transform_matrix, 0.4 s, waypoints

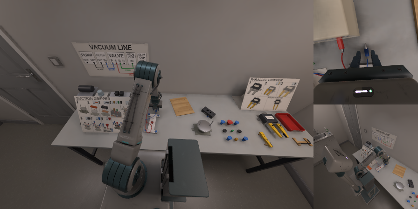R -33 -539 36, -1 -18 -98, -100 6 0, 31. Base. Head -87 48. Camera -73 72 789, 3 -66 -75, -100 -5 0
matrix: -0.062 -0.998 -0.009 -0.033 -0.981 0.063 -0.181 -0.539 0.181 -0.002 -0.983 0.036; gripper: 0.031
base: 0.000 0.000 0.000
head: -1.519 0.845

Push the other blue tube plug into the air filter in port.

matrix: -0.005 -1.000 -0.006 -0.035 -0.983 0.006 -0.181 -0.535 0.181 0.005 -0.983 0.028
base: 0.000 0.000 -0.001
head: -1.518 0.844
